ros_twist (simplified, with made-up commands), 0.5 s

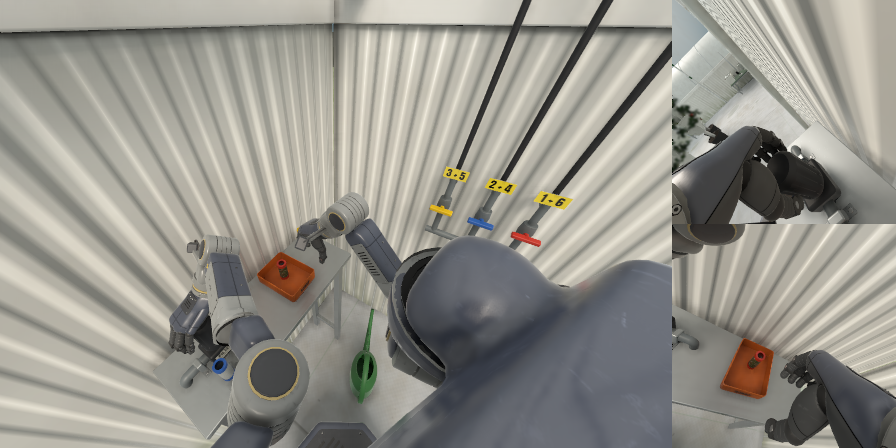R 439 -309 225, 0 0 -100, 100 -1 0, 60, tips 15 9 124, 21 84 125, 4 84 125, -13 84 122, -28 87 109. L 503 13 145, 0 1 -100, 8 -100 -1, 62, tips 15 -8 124, 21 -85 125, 4 -86 126, -13 -86 122, -27 -88 109. Base. Camera 92 -61 723, 53 -52 -68, -70 -71 0

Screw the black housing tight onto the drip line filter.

right_twist: {linear: {x: 0.001, y: 0.000, z: 0.000}, angular: {x: 0.00, y: 0.00, z: 0.00}}
right_gripper: {position: 0.060}
right_thumb: {thumb_x: 0.000, thumb_y: 0.000, thumb_z: 0.000}
right_index: {index_x: 0.000, index_y: 0.000, index_z: 0.000}
right_middle: {middle_x: 0.000, middle_y: 0.000, middle_z: 0.000}
right_ring: {ring_x: 0.000, ring_y: 0.000, ring_z: 0.000}
right_little: {little_x: 0.000, little_y: 0.000, little_z: 0.000}
left_twist: {linear: {x: 0.000, y: 0.000, z: -0.004}, angular: {x: -0.02, y: 0.00, z: -0.18}}
left_gripper: {position: 0.036}
left_thumb: {thumb_x: 0.001, thumb_y: -0.026, thumb_z: -0.002}
left_index: {index_x: -0.001, index_y: 0.017, index_z: -0.001}
left_middle: {middle_x: 0.000, middle_y: 0.013, middle_z: -0.002}
left_ring: {ring_x: 0.000, ring_y: 0.018, ring_z: 0.000}
left_little: {little_x: 0.001, little_y: 0.019, little_z: 0.000}
cmd_vel: {linear: {x: 0.000, y: 0.000}, angular: {z: 0.000}}
